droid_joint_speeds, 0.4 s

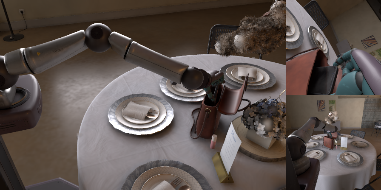R joints 3 76 -43 44 114 55 -119, 848 -117 211, 52 -2 -86, 63 68 37, 47, tips 15 5 125, 15 89 126, 6 45 63, -10 43 56, -22 42 51. Torso joints 717. Camera 287 -842 788, 26 78 -57, 95 -32 -1

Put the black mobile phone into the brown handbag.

[0.00, 0.25, -0.08, -0.44, -0.21, -0.21, 0.33, 0.66, 0.000, 0.000, 0.000, 0.000, 0.000, 0.000, 0.000, 0.000, 0.000, 0.000, 0.000, 0.000, 0.000, 0.000, 0.000, 0.000]
